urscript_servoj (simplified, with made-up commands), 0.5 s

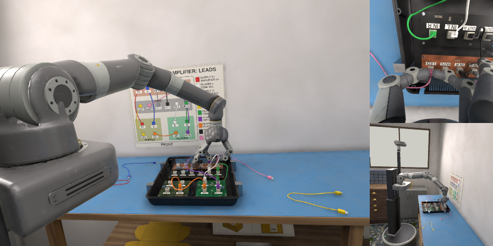R joints -18 78 -50 62 -101 -74 57, 758 -69 51, 0 2 -100, -37 93 1, 5, tips 0 -16 158, 30 111 167, 0 12 160, -30 111 167. Torso joints 885. Base. Camera -128 -424 437, 85 50 -19, 49 -87 -8
servoj([-0.3060, 1.3551, -0.8662, 1.0816, -1.7707, -1.2993, 0.9937])
rq_move(247)
set_thumb([0.000, -0.016, 0.158])
set_index([0.030, 0.111, 0.167])
set_middle([0.000, 0.012, 0.160])
set_ring([-0.030, 0.111, 0.167])
set_torso([0.885])
set_base([0.000, 0.000, 0.0000])

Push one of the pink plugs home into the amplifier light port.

servoj([-0.4704, 1.3211, -0.9902, 1.2473, -1.8342, -1.1530, 0.9635])
rq_move(214)
set_thumb([0.000, -0.024, 0.158])
set_index([0.030, 0.125, 0.157])
set_middle([0.000, 0.023, 0.161])
set_ring([-0.030, 0.125, 0.156])
